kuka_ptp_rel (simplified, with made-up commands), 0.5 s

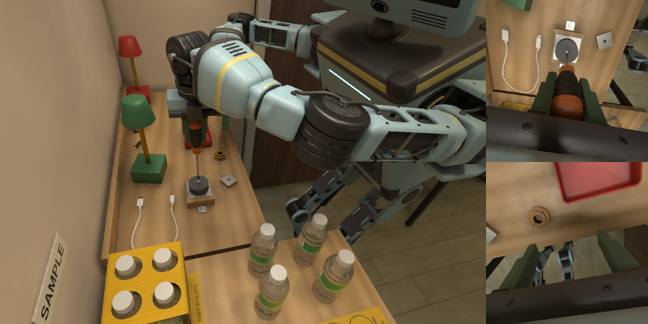R joints 111 56 -87 123 -93 90 -107, 419 -241 121, 0 0 -100, -11 -99 0, 78. L joints 124 1 -87 64 96 -96 -35, 553 -35 224, 0 -1 -100, -99 14 0, 29. Torso joints 414. Base. Camera 651 497 631, -30 -68 -67, -94 34 7

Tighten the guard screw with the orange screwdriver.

R: PTP_REL {A1 -0.15, A2 -0.01, A3 -0.10, A4 -0.07, A5 -0.11, A6 -0.12, A7 -0.05}
L: PTP_REL {A1 0.60, A2 -0.05, A3 -1.32, A4 -0.06, A5 1.07, A6 0.92, A7 61.99}
L: GRIP(0.0)
SET_torso({t1 0.8})
